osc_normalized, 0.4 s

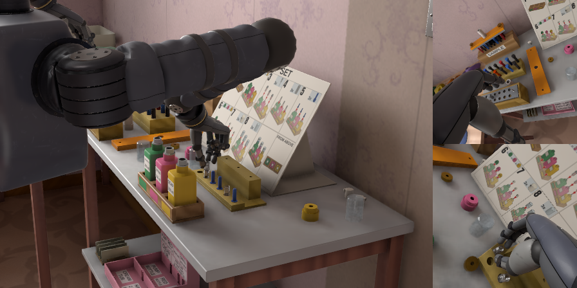R 531 32 863, 7 1 -100, 98 19 7, 18, tips 15 30 124, 24 63 125, 6 63 125, -10 40 66, -21 39 60. L 397 395 1080, 0 0 -100, -100 0 0, 96, tips 15 12 123, 21 -106 124, 4 -106 125, -13 -107 122, -28 -104 102. Base. Camera -428 -1013 1413, 65 68 -34, 73 -68 1

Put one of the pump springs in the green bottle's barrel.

[-0.001, 0.001, -0.023, 0.000, 0.000, 0.000, 0.76, 0.001, 0.031, 0.000, 0.000, -0.025, 0.000, 0.000, -0.025, 0.000, 0.000, 0.000, 0.000, 0.000, 0.000, 0.000, 0.000, 0.000, 0.000, 0.000, 0.000, 0.000, -1.00, 0.000, 0.000, 0.000, 0.000, 0.000, 0.000, 0.000, 0.000, 0.000, 0.000, 0.000, 0.000, 0.000, 0.000, 0.000, 0.000, 0.000, 0.000]
